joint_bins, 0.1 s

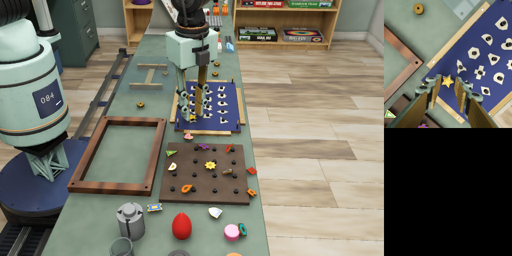R joints 0 38 112 0 30 33, 739 5 48, 0 0 -100, 54 84 0, 36. Torso joints 16. Base. Camera 1082 -745 589, -33 73 -60, 91 42 0

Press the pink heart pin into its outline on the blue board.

130 126 126 128 131 142 52 128 128 128 128
